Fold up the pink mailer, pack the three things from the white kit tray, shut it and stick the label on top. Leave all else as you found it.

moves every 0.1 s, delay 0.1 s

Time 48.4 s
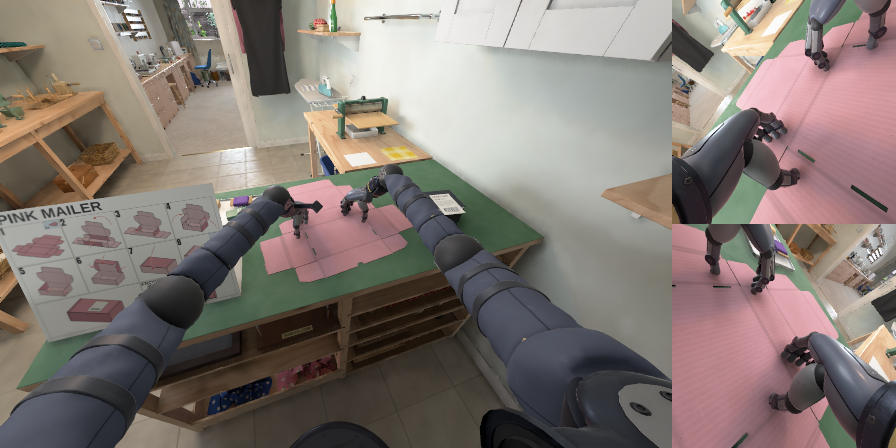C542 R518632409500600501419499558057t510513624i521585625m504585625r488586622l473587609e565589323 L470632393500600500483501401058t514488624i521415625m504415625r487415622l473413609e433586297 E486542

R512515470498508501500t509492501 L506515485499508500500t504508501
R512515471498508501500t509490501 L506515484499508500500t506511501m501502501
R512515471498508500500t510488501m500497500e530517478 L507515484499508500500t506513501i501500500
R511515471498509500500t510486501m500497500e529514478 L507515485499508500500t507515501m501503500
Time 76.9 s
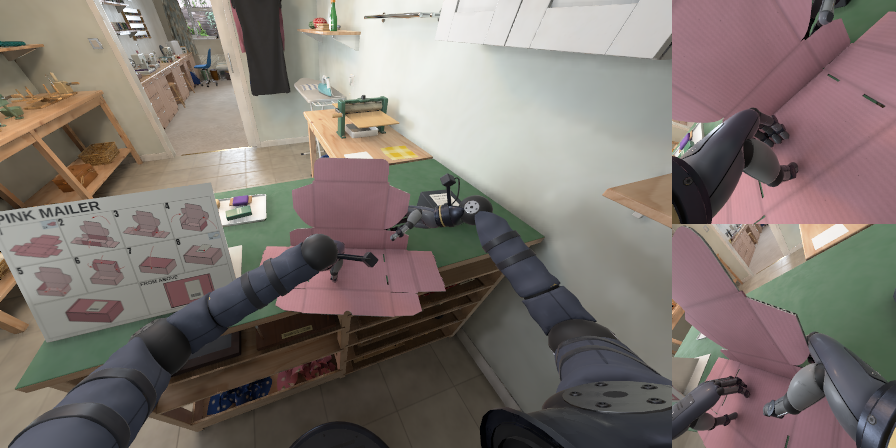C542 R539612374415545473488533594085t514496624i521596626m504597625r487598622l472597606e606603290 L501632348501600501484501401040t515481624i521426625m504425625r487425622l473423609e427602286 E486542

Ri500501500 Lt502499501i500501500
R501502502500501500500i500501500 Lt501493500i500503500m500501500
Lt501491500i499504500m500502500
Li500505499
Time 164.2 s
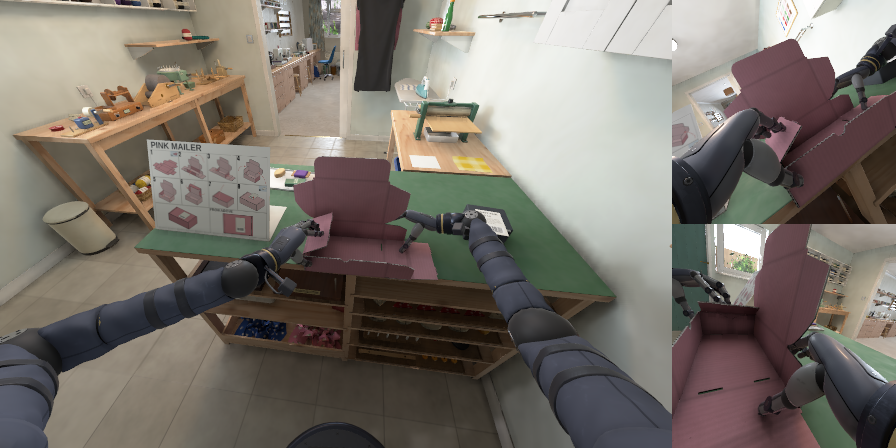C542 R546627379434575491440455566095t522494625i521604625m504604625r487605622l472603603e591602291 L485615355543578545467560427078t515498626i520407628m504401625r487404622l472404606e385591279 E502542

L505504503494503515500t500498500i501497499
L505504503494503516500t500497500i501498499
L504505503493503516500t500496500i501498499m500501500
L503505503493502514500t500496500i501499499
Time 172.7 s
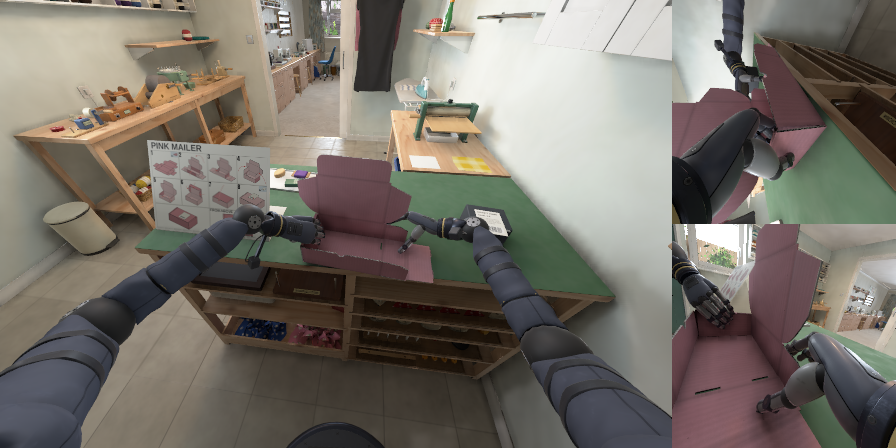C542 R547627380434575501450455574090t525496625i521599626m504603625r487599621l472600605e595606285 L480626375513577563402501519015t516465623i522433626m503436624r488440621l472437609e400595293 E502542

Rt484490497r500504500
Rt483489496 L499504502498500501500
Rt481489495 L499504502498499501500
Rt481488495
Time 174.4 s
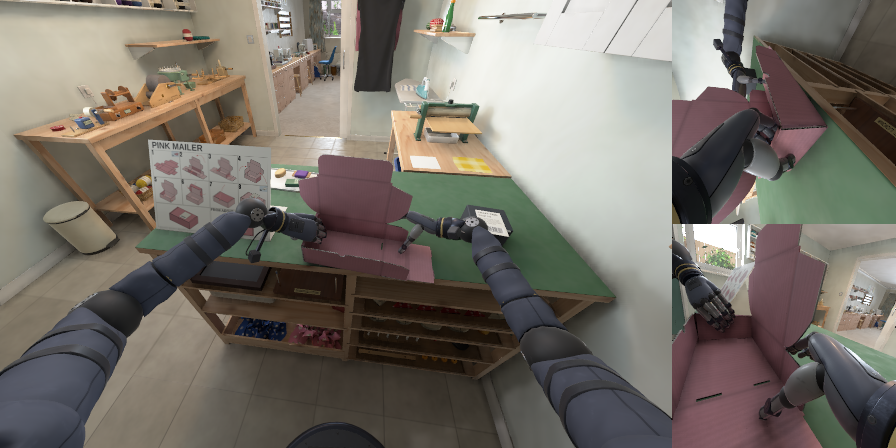C542 R546627380433574501451455575096t519490624i520600626m504605625r487605621l472603603e596606285 L481627375512582556402500521021t516468623i521430626m503434624r488438621l472435609e404594297 E502542

Rt481486491 L503513504493500502500
Rt485485492 L501510504495500502500t500500501i500505499m501500501
Rt484485491 Lt501491499i499510498m501502500
Rt486484492 L499505503t502481494i499515496m501505499r500502499
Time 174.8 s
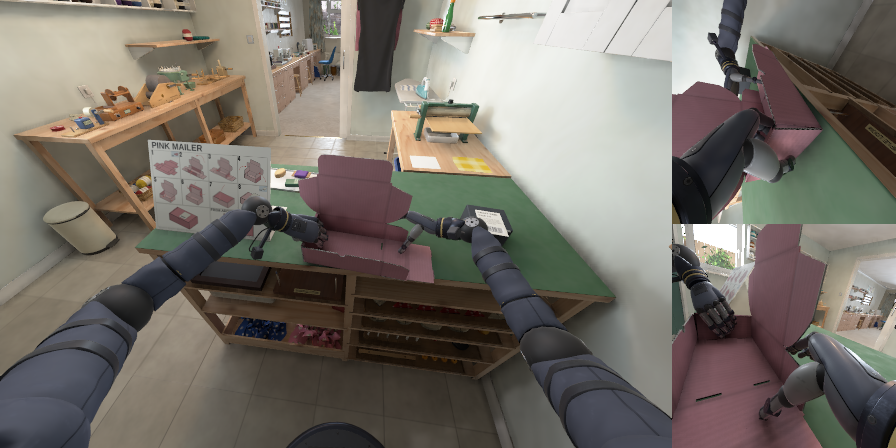C542 R546627380433574501451455575096t519490624i520600626m504605625r487605621l472603603e596606285 L481630375511587549402500521024t515470623i521430626m504432625r487436621l472435609e406593299 E502542

Rt485484491 L498505503t504469487i499519494m500509497r500504499
Rt487483491 L497505503t504469486i499520494
Rt488482491 Lt504469486i499521493m500510496l500501500
L498504503i500520494r501505499
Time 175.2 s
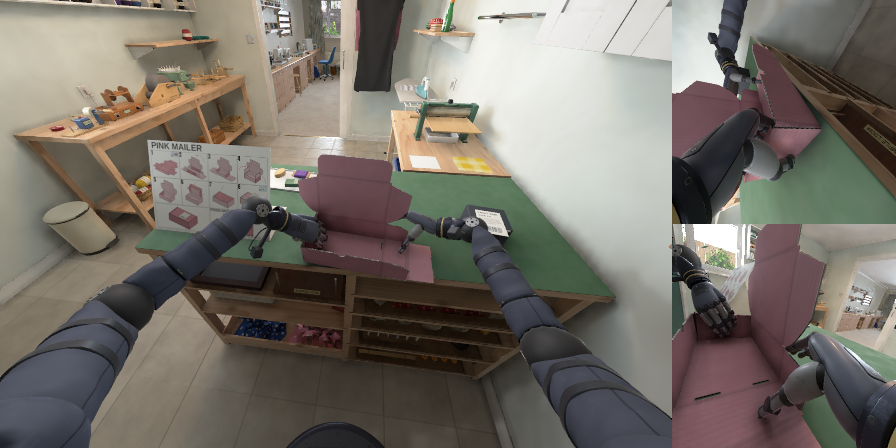C542 R546627380433574501451455575096t521491624i520600626m504605625r487605621l472603603e595606285 L481630375511587548402500522019t515466623i521432625m504434625r487437621l472435609e406593298 E502542

Rt490481491 Lt504472487l500502500
Rt488481491 Lm500507498r501505499l500502500
Rt487483491 Lt503478490i499512496m500506499r500506498l500502500
Rt486484492 Li499513496l500502500
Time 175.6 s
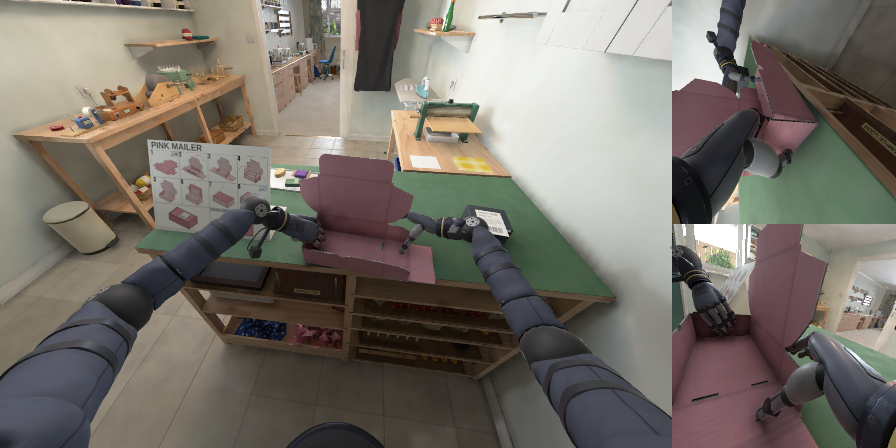C542 R547627380433575501451455574096t523487623i520600626m504605625r487605621l472603603e596606285 L480631376510587548402500521004t516458621i521440624m504439623r488439621l472437609e406593298 E502542

Rt485485492 L501502501t503478490m501507498l500502500
Lt504477489i499514496r501506498l500502500
Rt485486492
Rt484486492 Lt504476488i499514495m500508497l501502499
Rt484487492 L500502502
hold
Rt484487493
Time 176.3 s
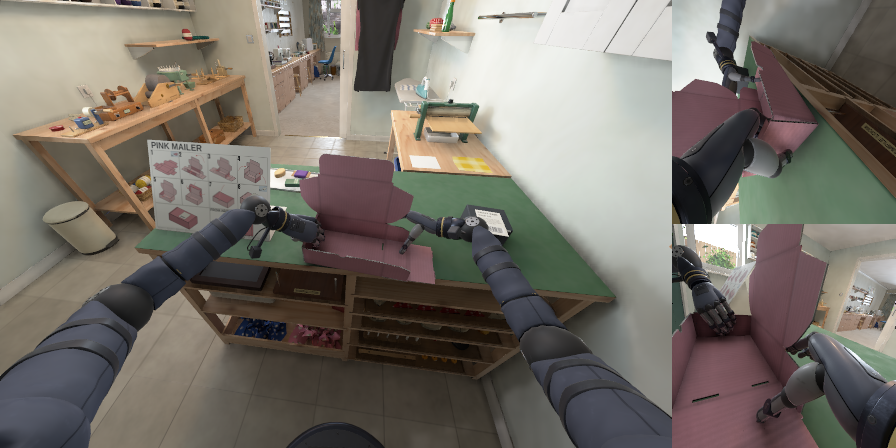C542 R547627380433575501451455574096t522487623i520600626m504605625r487605621l472603603e596606285 L480631376510587548402500522004t515459621i520440625m504440624r488440621l473440609e406593298 E502542

hold
L501502502499499500500
Rt483487493 L501502503497498503500l500501500
L502502503494497506500
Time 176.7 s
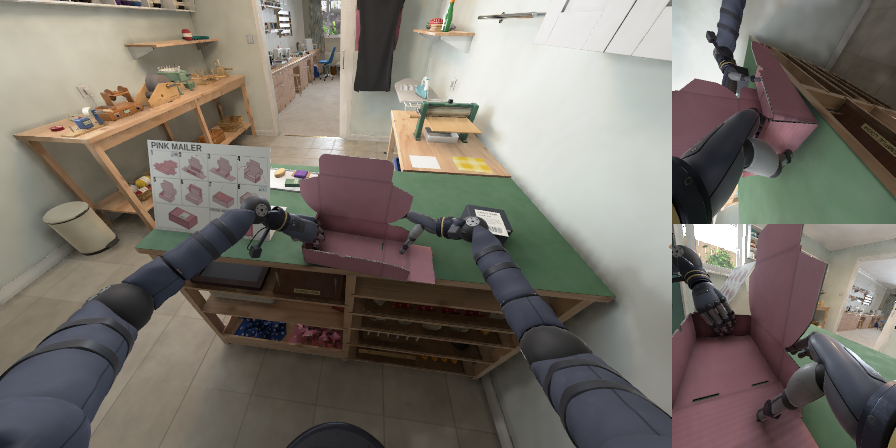C542 R547627380433575501451455575096t521487623i520601626m504605625r487605621l472603603e596606285 L480631376509588546402499521004t515459621i520441625m504440624r488440621l473440609e407593299 E502542

Rt483488493 L503502504493497507500
L503503504494498507500
Rt482489493 L502503504495498506500
Rt481489493 L502503503496498505500
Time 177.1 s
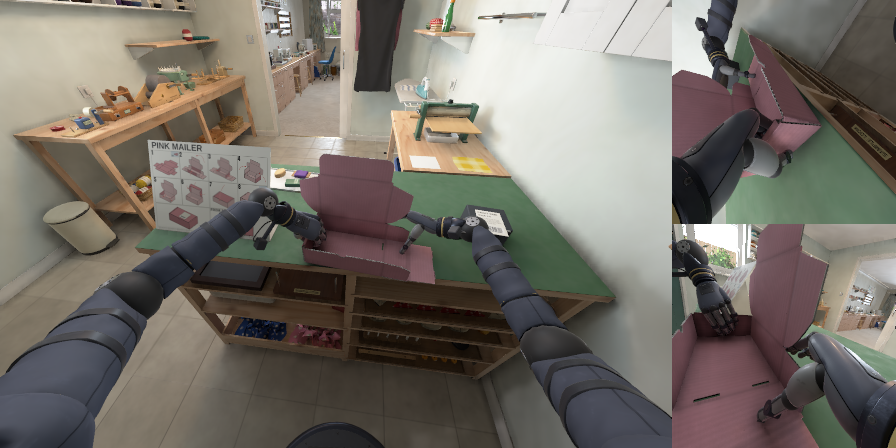C542 R547627380434575501451455575096t521488623i520601626m504605625r487605621l472603603e596606285 L480631376500592540402492519004t516460622i520441625m504441623r488441620l473440609e410590303 E502542

Rt481490493 L502504503497498503500
L502504503497498502500
hold
Rt482490494
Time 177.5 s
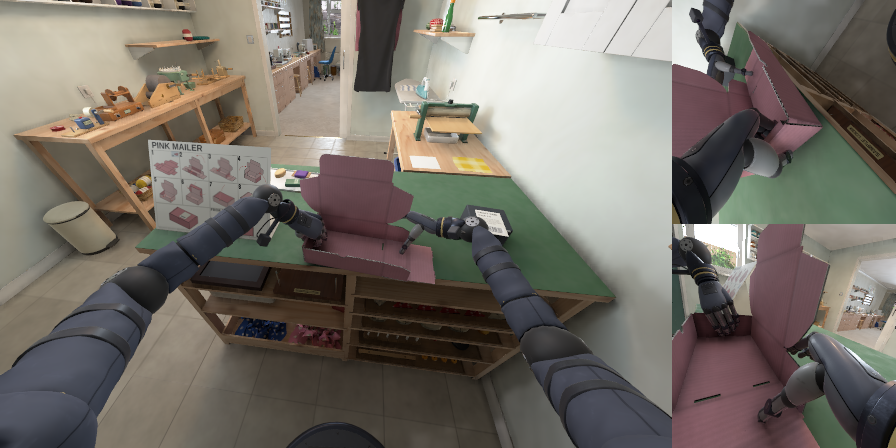C542 R547627380433575501451455575096t519488623i520601626m504605625r487605621l472603603e596606285 L481631376496593536402489518004t516460622i520441625m504441623r488441620l473441609e412589305 E502542

L501505503i500512495r500503499l500501500
hold
Rt481491494
Rt482490494
Rt481491494 Lt503477490i500510497r500501500
Rt480491494 L501504503500500500500t502485494i500506498m500504498r500499501
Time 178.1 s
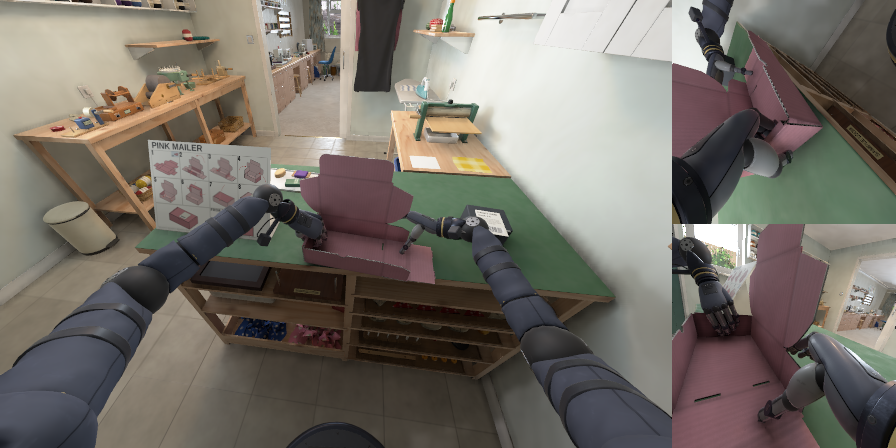C542 R547627380434575501451455575096t520488623i520601626m504605625r487605621l472603603e596606285 L481631376496593536402489518004t516460622i521441624m504441623r488441620l473441609e412589305 E502542

Rt479492494 L501504503500500499500t501491497i500503499m500503499
L501504503500500498500t500497499i500501500m500501500r500501500
Rt478492494 L502503503501501497500t500500499i499500500m500499500r500500499l500499500
Rt478493494 L502502503502501496500t500501500i500498500m500498500r500499499l500498500
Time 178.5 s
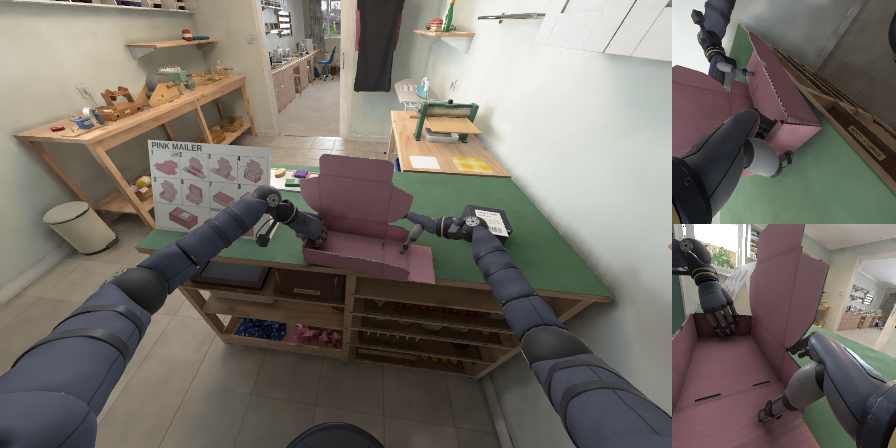C542 R547626380434575501451455575096t519488623i520601626m504605625r487605621l472603603e596606285 L481631376499593538402491519007t515462623i521440625m504440623r488440621l473441609e411589304 E502542

Rt478493494 L502500505505502494500i500500499m500499500r500500499l500499500
Rt477494494 L502498508510503493500t500501500i500498500m500498500r500498500l500498500
Rt476494494 L502497510514504492500t500502499i500498500m500498500r500498500l500497500
Rt476495494 L503498511516503492500m500499500
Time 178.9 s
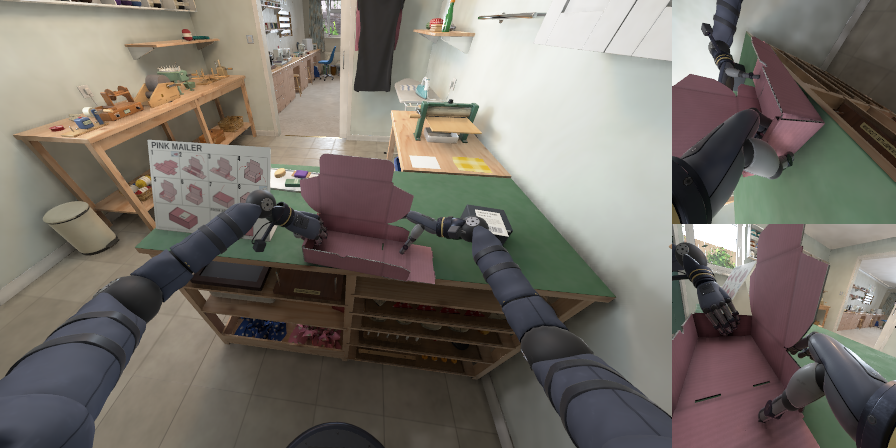C542 R547626379434575501451456575096t519488623i520601626m504605625r487605621l472603603e596606285 L481630378508588547402497521010t516464623i521439625m504438623r488439620l473439609e409592302 E502542

L504500511517503494500t500503500i500499500m500501500l500496500
Rt476495494 L503502512517502495500t500505501i500499500m500499501r500498501l500495500
L503502511516501496500t500505502
L502502508510500498500i500498501m500498502r500498501
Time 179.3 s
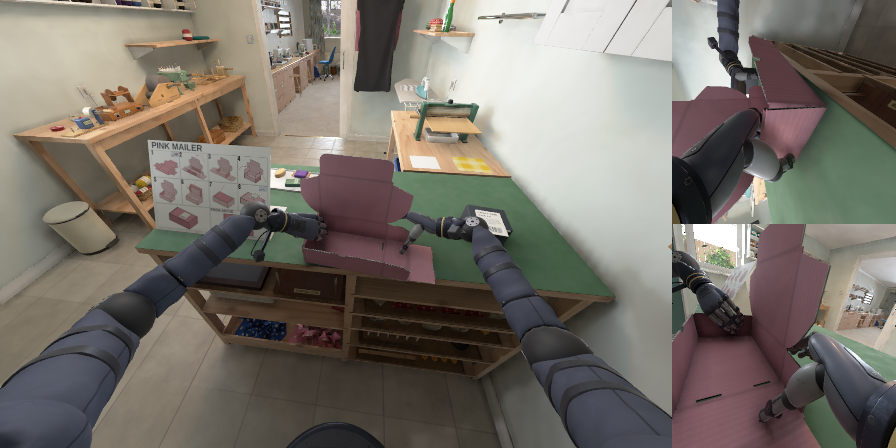C542 R547626379434575501451456575096t518488623i520601626m504605625r487605621l472603603e596606285 L482629383518570569403500525016t515468623i521437625m504437624r488436621l473433609e406598295 E502542

Rt476496494 Lt500503501m500498501r500498501
L502502503
hold
hold
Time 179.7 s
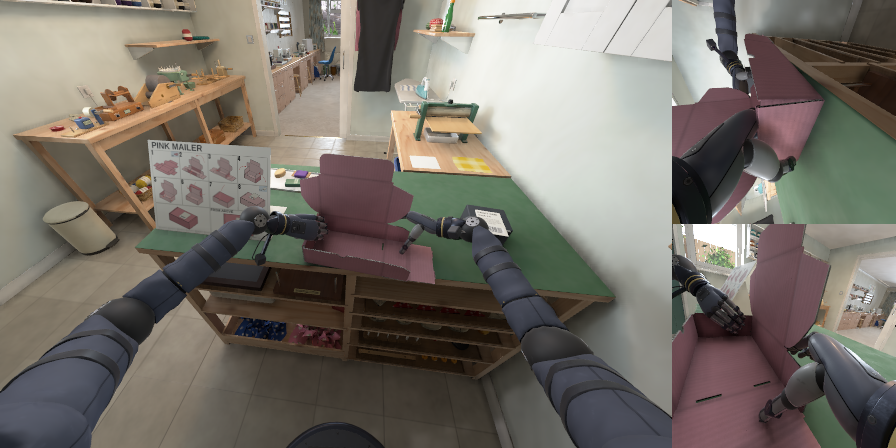C542 R547626379433575501451456575096t518488623i520602626m504605625r487605621l472603603e596606285 L483628384518568571403500525021t515471624i521435626m504435625r488434622l473432609e406599295 E502542

Rt477496494
Rt477496495 L502503502
Rt478496495 L503503503
L503503503
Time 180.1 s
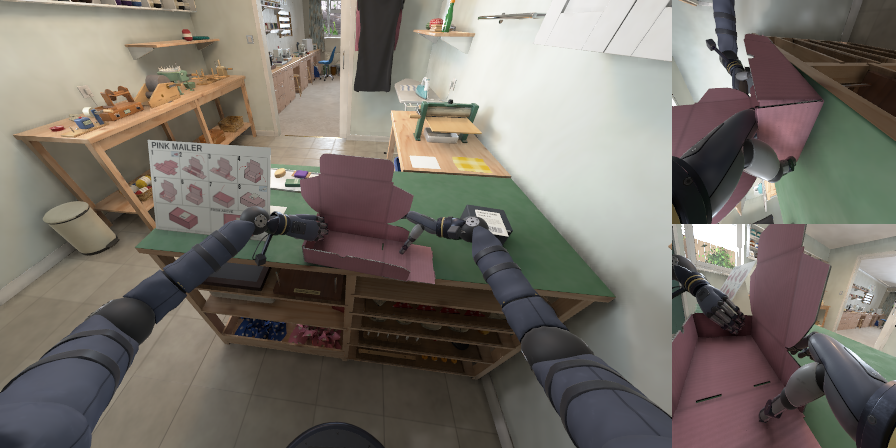C542 R547627379434575501451456575096t519489623i520602625m504605625r487605621l472603603e596606285 L483629384518568571403500524021t515471624i521435626m504435625r488434622l473432609e406599295 E502542

Rt478496495
hold
Rt477496495
L501504502500500500500t500499500i500502499r500503500l500503500
L502507502501500500500t500492499i500506499m500501500
Rt476496495 L501510502502500500500t500500501i500501499m500499500
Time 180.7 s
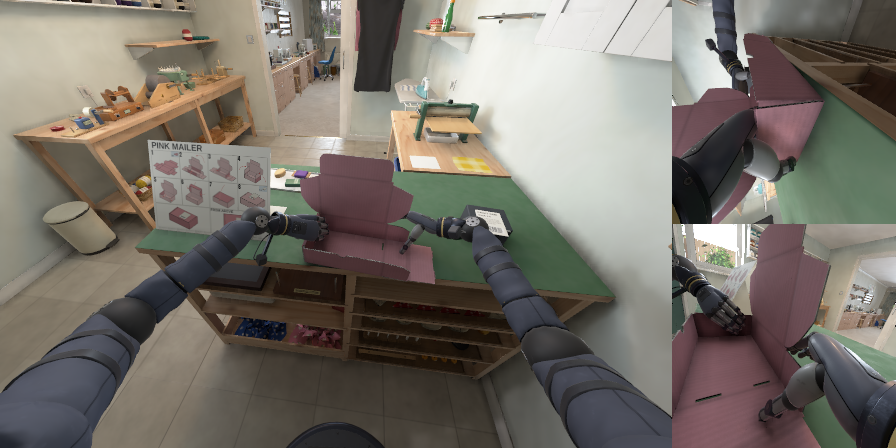C542 R547627379434575501451456575096t519489624i521602625m504605625r487605621l472603603e596606285 L483629384518568571403500525021t515471624i521435626m504435625r488435622l473433609e406599295 E502542

L501513502t500493498i500504499m500502500
Rt476496494 L501515502t501485495i500508498m501505499r500502500l499502500
Rt476496494 L500515502t502479492i500511497m501507498r500501500l499500500
L500515502t502483494m500504499r500504500l500504500
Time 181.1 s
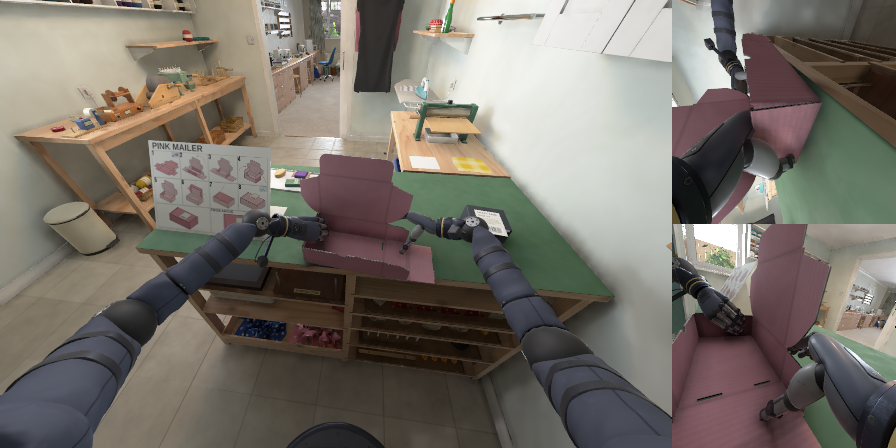C542 R547627380434575501451455575096t518490624i521602625m504605625r487605621l472603603e596606286 L483630385518567572403500524012t515466623i521441624m504437625r488438622l473436609e407600295 E502542

Rt476496494 Lt502490497i500502499r500505500l500505500
Rt475496494 L501514502t502494499i499500500m500498501
Rt476496494 Lt502496499i500499500
Rt477496494 Lt501498500i500499501m500498501
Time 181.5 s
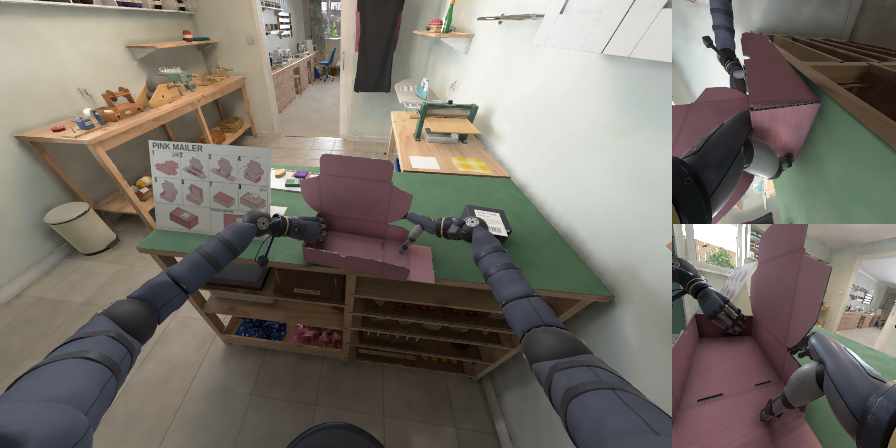C542 R547626380433575501451455575096t517489624i520602625m504605625r487605621l472603603e596606286 L483630385517568571403500523007t514465623i521444624m504441624r488443622l472440609e407600295 E502542

Lt501499500i500498501m500498501
Lt501500500i500498501
Rt478496494 Lt501500500
Lt501501500i500498500m500499500
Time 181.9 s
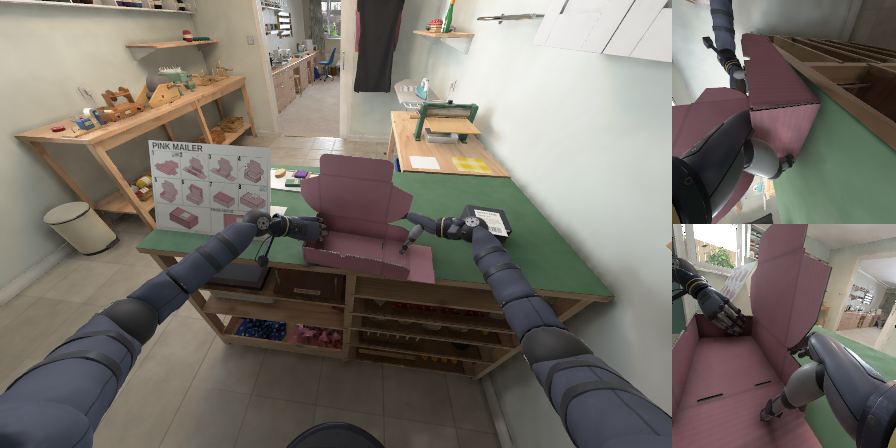C542 R547626380433575501451456575096t517490624i520602625m504605625r487605621l472603603e596606286 L483630384517568571403500524011t514466624i521442625m504438625r488443622l472441609e407600295 E502542

R504513503500500499500t492501500i501500500m500499500r500498500l500498501 Lt501497499i500501500m500500499
R504508503496500498500t496512502i500495501m500497500 L500512503t502490497i500504499m500502499
R505504503493500497500t498524504i500489503m500493501r500495500l500497502 L500511503t502481493i500509497m500505498
R504499503492502498500t498537502i499483503m500489501 Lt504471487i499514494m500507497
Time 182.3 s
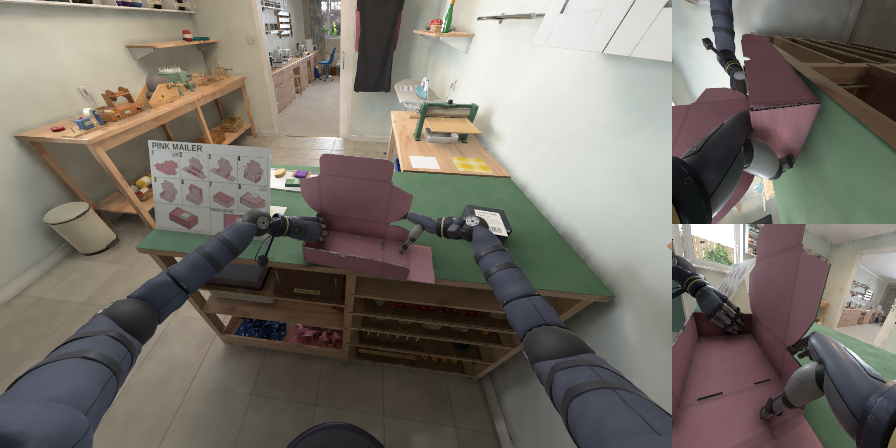C542 R547627379435576498451459577094t518493625i521600626m504604625r487603621l472601604e596605286 L483630384518568571403500524011t515466623i521442625m504438624r488443622l472441609e407600295 E502542

R504496501492506499500t501533500i500486501m500490500r500495500l500496502 L499509502t505467483i499515493m500507497
R505497498493509500500t501522498i500489500m500492499 L499508501t505468484i499516493m500506498r501506498l500501500
R508499497493512499500t499479498i501501497m500488499r500481500l500491503 Li500517493m500506498l500502500
R509500497493515499500t499475498i501509497m500497500r500491500l500494502 Li500518492m500507498
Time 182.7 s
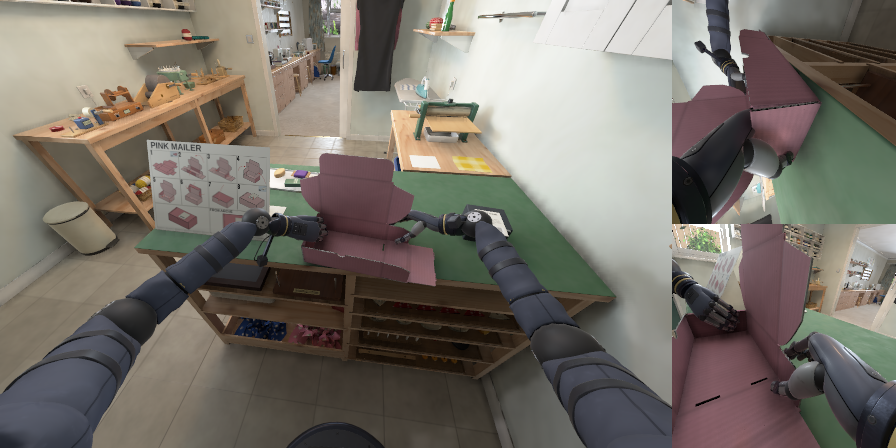C542 R549626378436577494456470585041t516530626i520581629m504592626r487598621l473596606e599604284 L483630384517569571403500524004t515462622i520443624m504442623r488442622l472441609e406599294 E502542

R509499497493515500500t499481498i500504497m500496500r500491500l500493502
R508499498493512500500t500489498i500507499m500505500r500505500l499504499 L499508501502501499500t504468483i498517492
R507499500494509500500t500496500i500502500m500501500r500502500l499504499
R506499501495507500500t500498500i500502500
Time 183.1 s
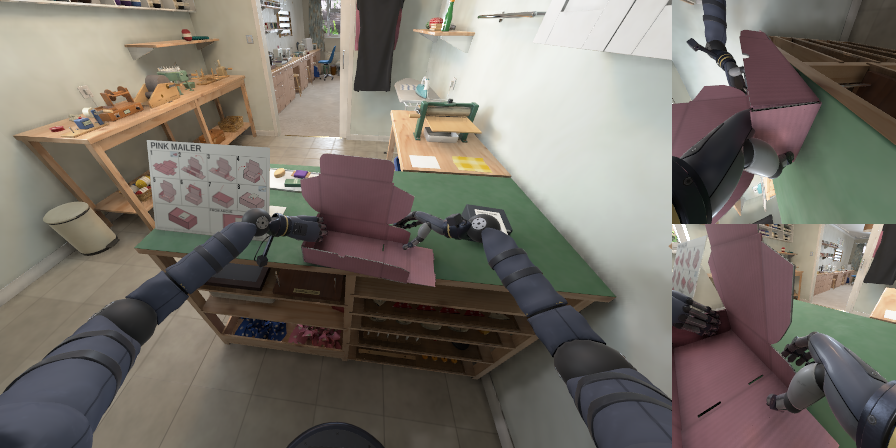C542 R553625377436577499476481595067t515506624i521588625m504588625r487588622l473588610e606604277 L483630384518568571403500525004t515462623i521444624m504443623r488443622l472443609e406599294 E502542

R507499502495506500500t500504500i500498500r500497500l500498500
R507499502494505500500t501515499i500493500m500496499r500497500
R506498502494504500500t500504500i500496500m500495500r500495500l500495500
R505498502495503500500t500502500i500496500m500495500r500496500
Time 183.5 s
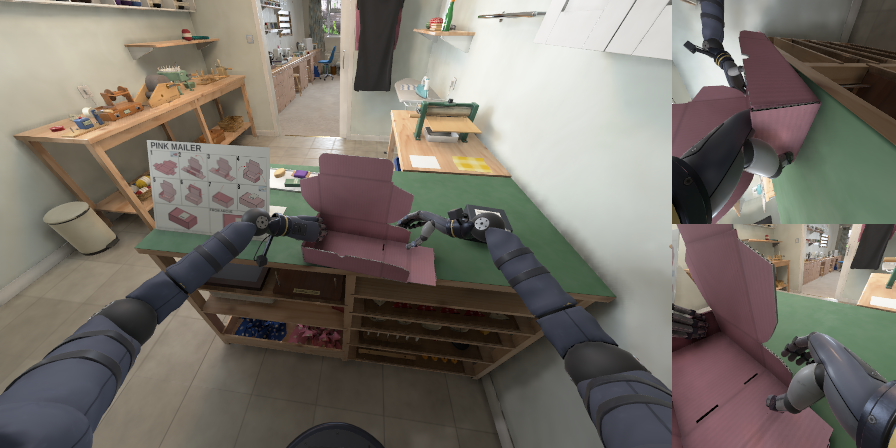C542 R555624377436577499483487598063t515509625i521587626m504587625r487587621l473588609e608602277 L483630384518569571403500525004t515462623i519444624m503443623r488443622l472443609e406599294 E502542

R504500502495504500500t500505500i500496500m500497500r500494500l500496500
R504500502495505500500t500501500i500498500m500498500r500498500
R502500500496506500500t500503500i500495500m500495500r500495500l500495500
R501500498498508500500t500501500i500496500r500496500
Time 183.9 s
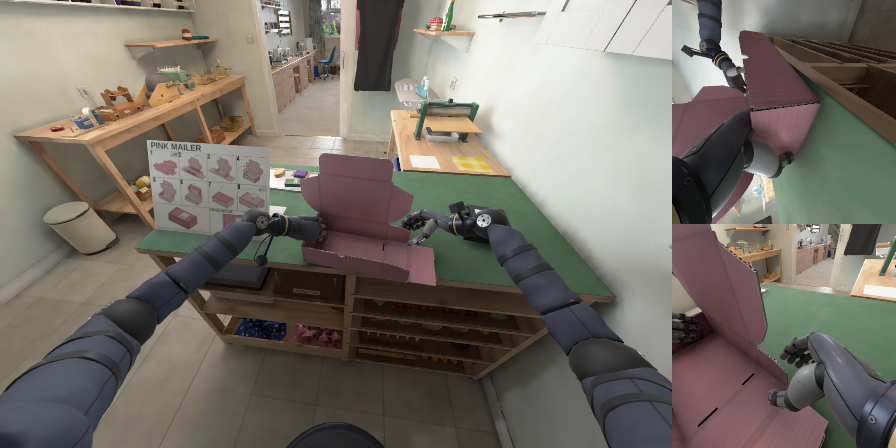C542 R557623377435576497489494599052t515515625i521581626m504582625r487582621l473583609e609601277 L483630384518569571403500525004t515462623i519444624m503443623r488443622l472443609e406599294 E502542

R498503494500511501500t500504500i500495500m500495500r500495500l500495500
R495505489503515502500t500501500i500499500m500499500r500496500e512507476
R489506484505516502500t500510498i500494499m500497499r500495500l500495500
R484505481505515502500t500504500i500495500m500495500r500496500
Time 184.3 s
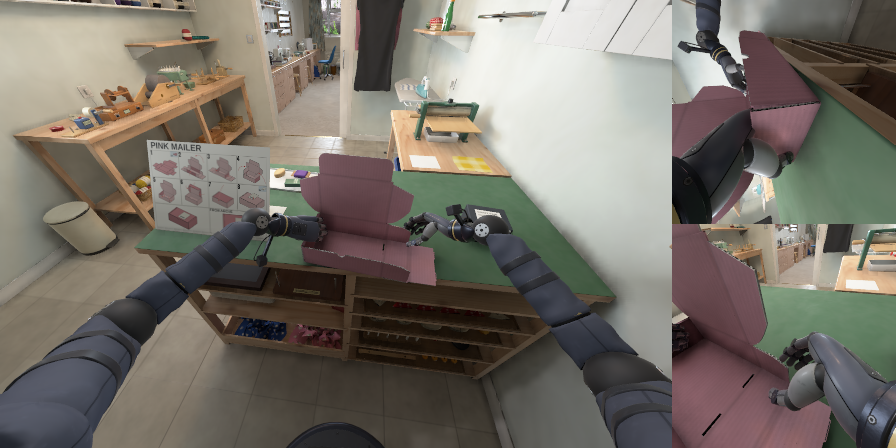C542 R557624374435575508506494600045t515517625i521577626m504577625r487577622l472578609e612602271 L483630384518569571403500525004t515462623i519444624m503443623r488443622l472443609e406599294 E502542

R477502481503512501500t500504500i500499500r500495500l500496500
R469501483501508501500t500502501i500502500m500496501l500497500
R466501487500505501500t500501500i500498500m500500501r500496500l500496500
R472501493t500508498i500493499m500499499
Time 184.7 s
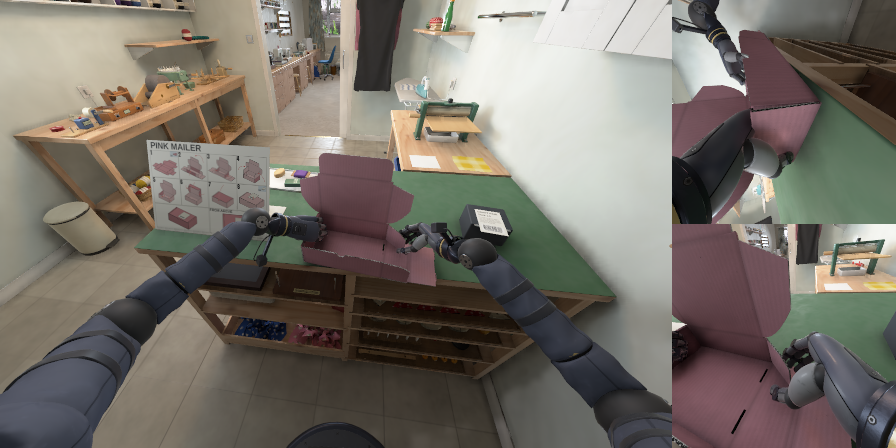C542 R548624367437574524524489597037t515522624i521576625m504572625r487571622l472573609e611609263 L483630384518568571403500525004t515462623i519444624m503443623r488443622l472443609e406599294 E502542

R489501497i500492499m500498499r500499500l500499500
R515502496t500507499i500493499l500501500
R534501500t500505500i500495500m500497500r500501500
R539501510t501505500
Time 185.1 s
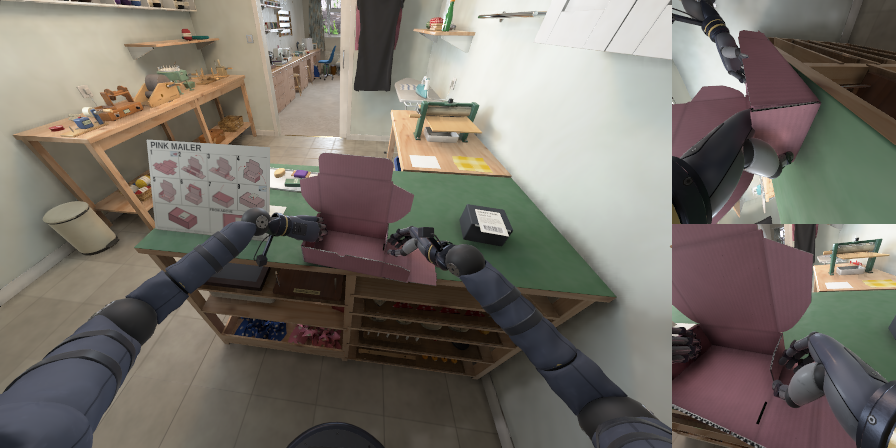C542 R546624363437573525526489596024t515530623i520568625m504570625r487569622l472571609e612610259 L483630383518569570403500525004t515462623i519444624m503443623r488443622l472443609e406599294 E502542

R530501515t500493502i501502501m500499501
R515500510
R503501504t499492501 Lm501507496r500505498
Ri500501500
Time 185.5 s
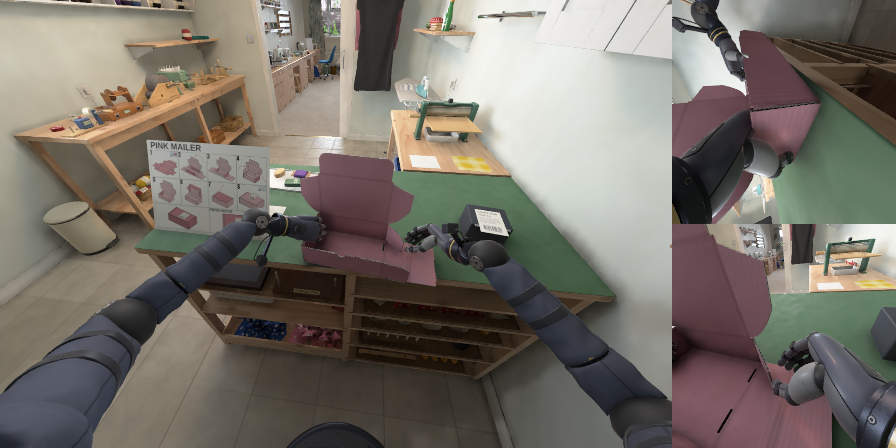C542 R556624367436573525525490596028t515526625i521569625m504569626r487570622l472572609e615606260 L483630383518569571403500525004t515462623i519444624m503443623r488443622l472443609e406599294 E502542

hold
hold
hold
R498501502
R498502502
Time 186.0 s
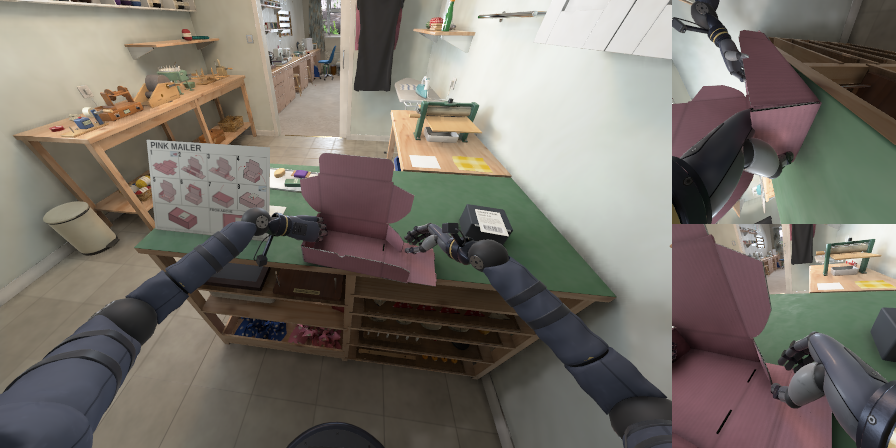C542 R556624367437573525526489596030t515524624i521569625m504569626r487570622l472572609e615606260 L483630384518569571403500525004t515462623i519444624m504443623r487443622l472443609e406599294 E502542

hold
hold
hold
R497494518496500506500
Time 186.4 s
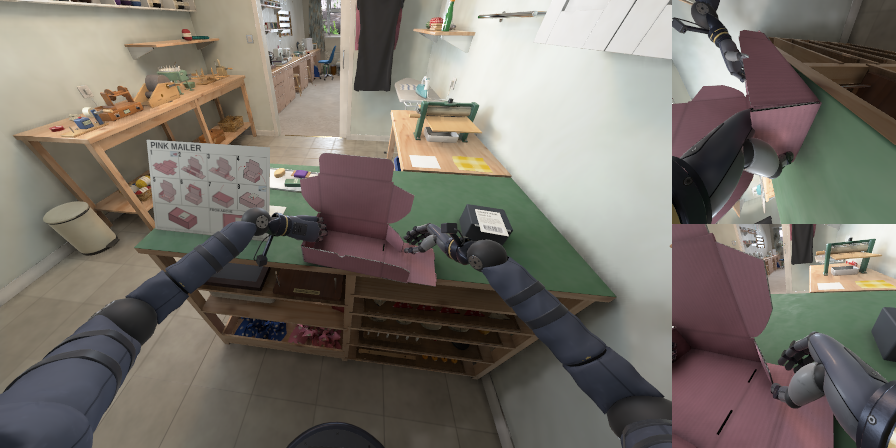C542 R556625368437573525526489596030t515524624i521569625m504569626r487570622l472572609e614607260 L483630384518569571403500525004t515462623i519444624m504443623r487443622l472443609e406599294 E502542

R492489534493500512500
R481492532495499515500
R472500520499500516500t502503500
R470504511502501513500t503506500 Lm500504498r500501500
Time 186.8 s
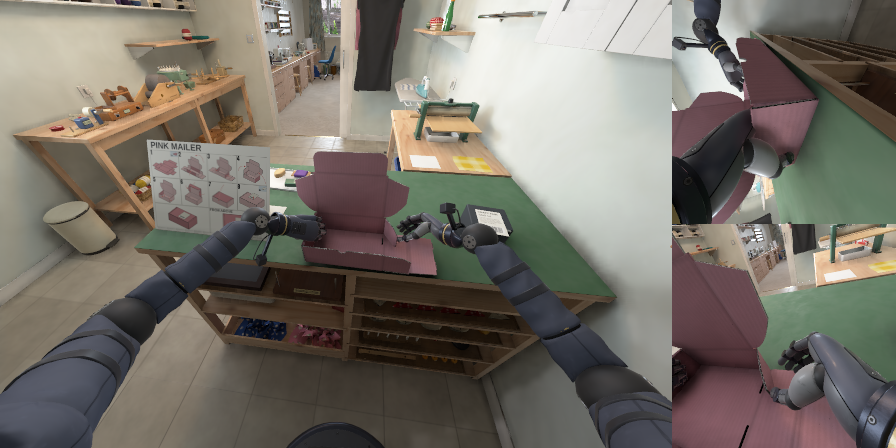C542 R550621377425563519525500597036t513518625i521570625m504569626r487570622l472572609e609606270 L482630384516569571403500523004t515464623i519445624m504445622r488446621l472443609e406599294 E502542

R474505507503501509500t502506500i500497500m500498500r500497500l500497500
R483505505503501505500t501514498i500496499m500497499r500494500l500494500 Lt503465482
R491505505t502525494i500491498m500494498 Lt503466482i501516493r500503499
R493504504t503532489i500487496m500491497 L503508498m501503499
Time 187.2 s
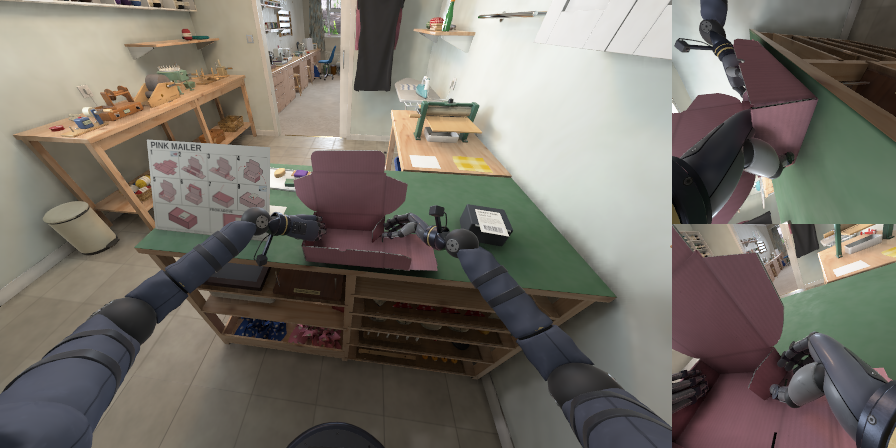C542 R541622380418553522526500597025t515525624i521565624m504567625r487566622l472568609e602611272 L482630384516569571403499523003t515463623i519445624m504445622r488446621l472443609e406599294 E502542

R494503504t503527489i500488496m500491497r500496500l500497500
R493503505t501517493i500492497m500493498r500496500l500496500 Li497514494r501501499
R492502506t501508497i499494498m500496499r500495500l500495500
R491502506t501509497i499492498m500497500r500496500
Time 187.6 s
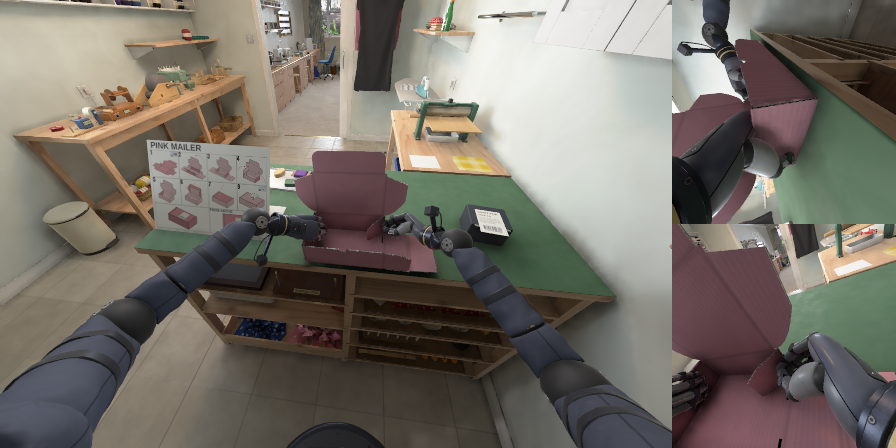C542 R539622382418553523526500596000t516547617i521556622m504557622r487561622l473563609e600612273 L482630385516568572403500523004t516464623i523445624m505445622r488447621l472443609e406599294 E502542

R491502505m500497500 Li497515493r500503499
R493503504t501503499i500496500m500499501 Lr500502499
Rt500496502i501500501m500501502r500499500l499498500
Rt499488504i501504502m500503502 Lr500501500
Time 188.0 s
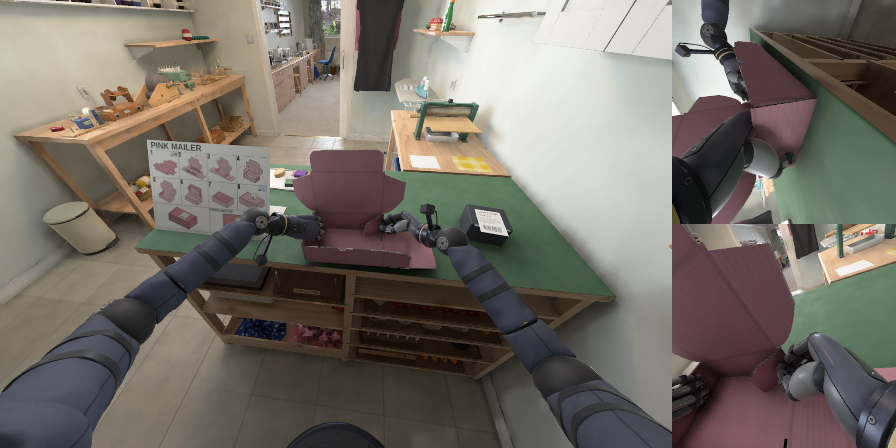C542 R537622383418552523527499596000t516546619i520555623m504554622r487558622l474560609e598612275 L482630385516568571402499522004t516464623i521445624m505446622r488448620l472443609e406599294 E502542

R497503502i501504502m500503502l499499500
Rt500493503 Lm500502499
Rt501508498i500498500m500500501 Lr500499500
Rt503521492i500491497m500497499
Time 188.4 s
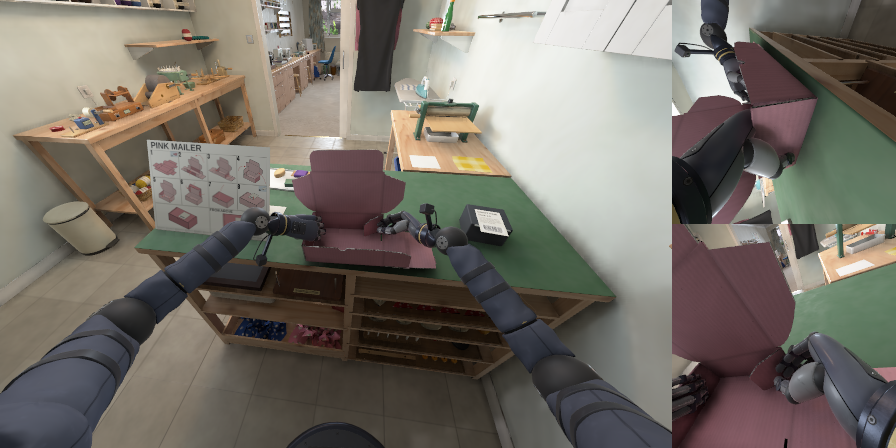C542 R537622384418553523527499596005t515536623i521556624m504555623r487557622l474559609e598612275 L482630385515568571402499522004t516464623i521445624m505446622r488448621l472443609e406599294 E502542

Rt503525489i500489495m500496498
Rt502516492i500492496m500497499 Lt503465481r500503499
Rt501507497i500496498m500500501
Rt501497501i500500501m500502502
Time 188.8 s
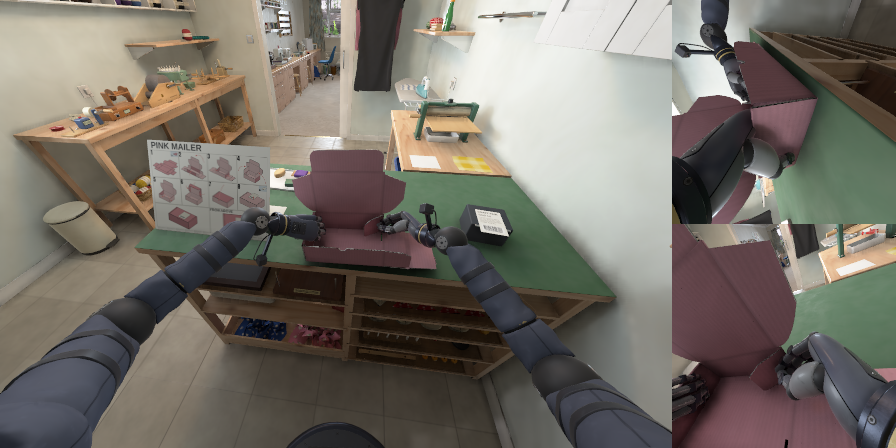C542 R537622384418553523526500596000t515547620i522553623m504552623r487557622l474559609e598612275 L482630385515568571402499522004t516464623i521445624m505446622r488448621l472443609e406599294 E502542

Rt500491503i500504502m500504502 Lr501500500
Lr500499500
R499502501i500503501
R500502500t500496501i500504501m500504501r500501500l498501500 Lr500502499
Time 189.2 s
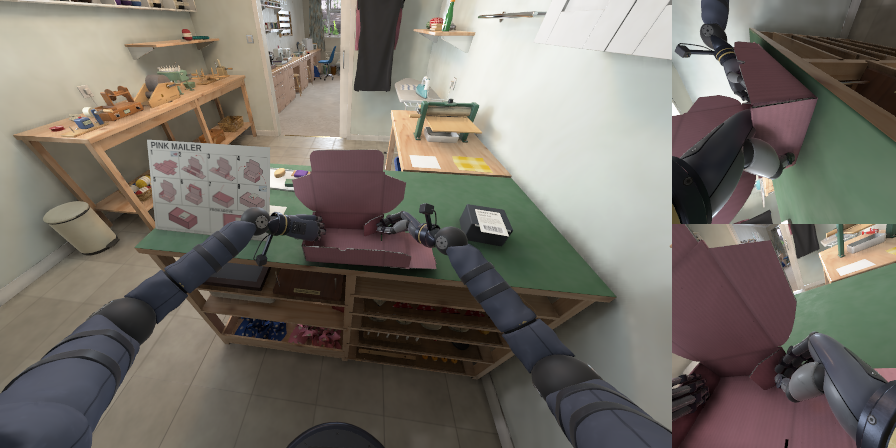C542 R537622384418553523526500596000t515539622i521554625m504553624r487557622l474559609e598612275 L482630385515568571402499522004t516464623i521445624m505446622r488447621l472443609e406599294 E502542

R502502498t500493501i500508501m500509501r500505500l498503500
R504503497t500493502i500509501m500509502l498503500e507497497 Lm500501500
R507502496t500492501i500512501m500512502r500507500l498507500e509497495
R509502495i500511501m500512502l499506500 Lt503464481
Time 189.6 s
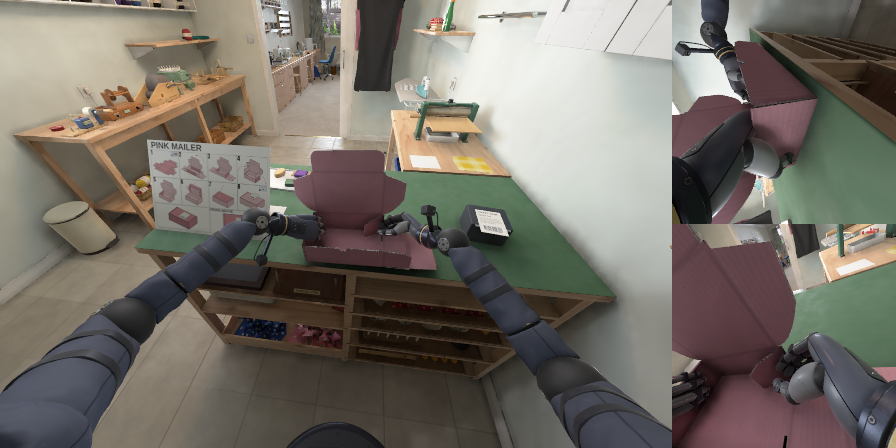C542 R538622382418553522526500597014t515531624i521560625m504561625r487563622l473563609e600611274 L482630385516568571402499522004t516464623i521445624m505445623r488447621l472443609e406599294 E502542

R515502493499500499500i500511501m500510501r500505500l498508501 Lm500502499
R525501491499500497500t500498500i500510500m500503500l499508500
R537500490498500494500t500498500i500509500l499507500 Lt503465481
R548501488498500492500i500504500r500501500l499504500 Li498517492m500503498r501504499
